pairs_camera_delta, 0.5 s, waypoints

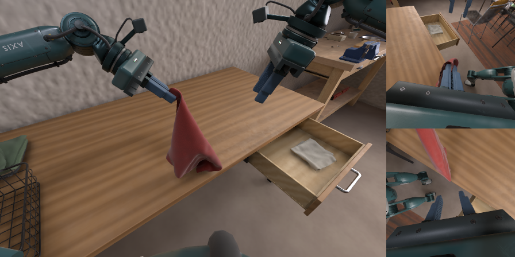R 159 -86 401, -32 69 65, 19 -63 75, 39. L -56 -79 413, 77 50 39, -5 67 -74, 2. Base. Head 9 40. Camera 1307, 0 -76 -65

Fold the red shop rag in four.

R: position x=-4 y=+16 z=+12 rotation rx=+3.1 ry=-11.6 rz=+12.1 grip=+3 | L: position x=-23 y=-33 z=-43 rotation rx=+2.2 ry=-9.2 rz=+12.4 grip=-2 | base forward=+0 left=+0 turn_left=+0.0 | head pan=-0.1 tilt=+0.0
